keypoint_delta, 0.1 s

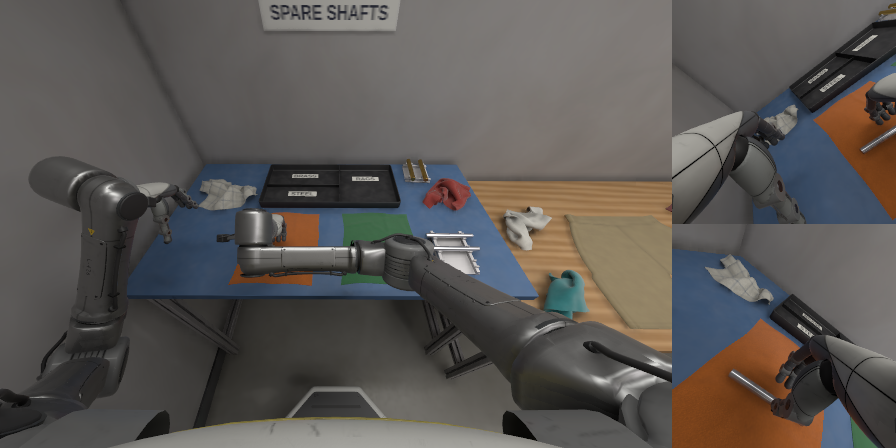R -195 572 427, 0 100 0, -2 0 100, 23, tips 15 31 134, 25 70 135, 6 70 135, -11 70 132. L -408 437 401, 0 100 0, 0 0 -100, 104, tips 9 10 133, 25 -112 135, 6 -113 135, -11 -113 131. Base. Head 0 48. Camera 629, 0 75 67, 100 0 0

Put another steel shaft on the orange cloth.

R508499500501499494500499507t499497500i500504500m500504500r500504500 L500500500500500500500500500 B500500500
